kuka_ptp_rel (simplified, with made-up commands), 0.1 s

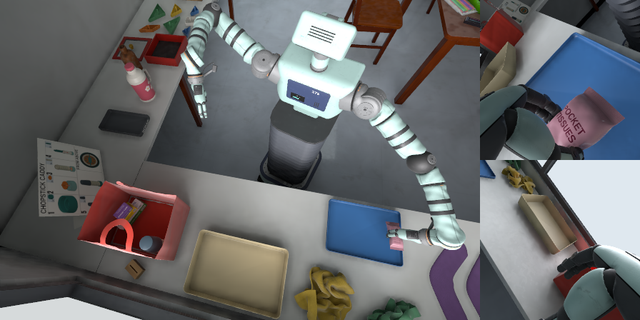R joints 74 123 -55 124 142 -64 7, 372 -351 384, 0 0 -100, 84 54 0, 73, tips 13 -4 105, 18 82 106, 4 82 105. L joints 24 69 -13 39 144 -108 -74, 380 606 66, 0 0 -100, -38 92 0, 34, tips 12 -16 105, 17 -64 105, 3 -62 105. Torso joints 250. Base. Camera 797 148 1183, -32 -27 -91, -51 86 -7

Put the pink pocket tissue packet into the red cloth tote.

R: GRIP(72.7)
L: PTP_REL {A1 1.63, A2 0.92, A3 -0.32, A4 1.84, A5 0.04, A6 0.14, A7 3.58}
L: GRIP(30.2)
